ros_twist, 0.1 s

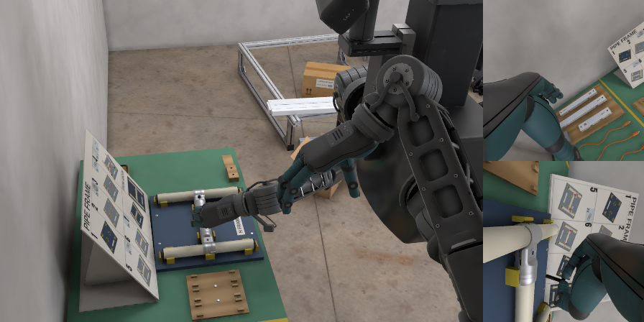R 439 -247 844, 41 -73 -54, 88 47 4, 0, tips 18 35 106, 19 55 108, 7 44 68, -10 41 61. L 293 247 1296, 0 0 -100, -100 0 0, 96, tips 15 12 123, 21 -106 124, 4 -106 125, -13 -107 122. Base. Camera 544 908 1848, -15 -80 -58, -99 17 2

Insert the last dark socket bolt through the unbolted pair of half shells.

right_twist: {linear: {x: -0.022, y: 0.087, z: -0.006}, angular: {x: -0.29, y: -0.09, z: 0.16}}
right_gripper: {position: 0.000}
right_thumb: {thumb_x: 0.000, thumb_y: 0.000, thumb_z: 0.000}
right_index: {index_x: 0.000, index_y: 0.000, index_z: 0.000}
right_middle: {middle_x: 0.000, middle_y: 0.000, middle_z: 0.000}
right_ring: {ring_x: 0.000, ring_y: 0.000, ring_z: 0.000}
left_twist: {linear: {x: 0.000, y: 0.000, z: 0.000}, angular: {x: 0.00, y: 0.00, z: 0.00}}
left_gripper: {position: 0.096}
left_thumb: {thumb_x: 0.000, thumb_y: 0.000, thumb_z: 0.000}
left_index: {index_x: 0.000, index_y: 0.000, index_z: 0.000}
left_middle: {middle_x: 0.000, middle_y: 0.000, middle_z: 0.000}
left_ring: {ring_x: 0.000, ring_y: 0.000, ring_z: 0.000}
cmd_vel: {linear: {x: 0.000, y: 0.000}, angular: {z: 0.00}}
